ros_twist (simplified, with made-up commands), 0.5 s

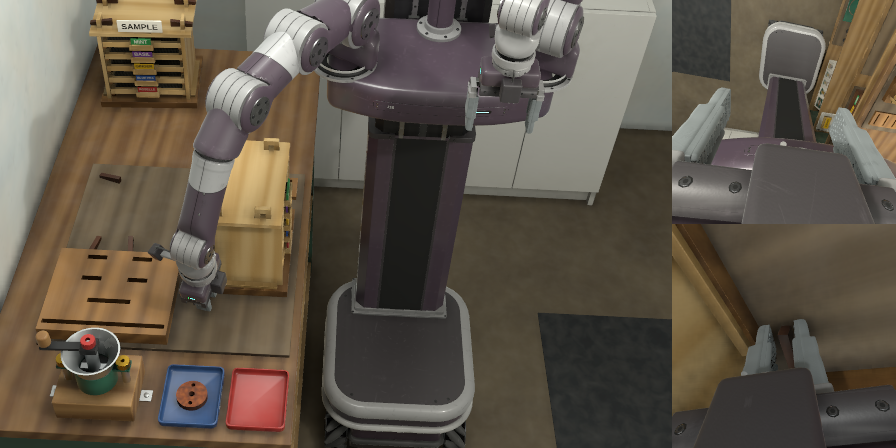R 391 -436 29, -27 1 -96, 94 -21 -26, 20. L 274 86 413, 0 0 -100, 0 -100 0, 94. Base. Camera 1536 -192 1457, -69 0 -72, -3 100 3

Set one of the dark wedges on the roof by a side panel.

right_twist: {linear: {x: 0.000, y: 0.000, z: -0.001}, angular: {x: 0.00, y: 0.00, z: 0.00}}
right_gripper: {position: 0.000}
left_twist: {linear: {x: 0.000, y: 0.000, z: 0.000}, angular: {x: 0.00, y: 0.00, z: 0.00}}
left_gripper: {position: 0.094}
cmd_vel: {linear: {x: 0.000, y: 0.000}, angular: {z: 0.000}}
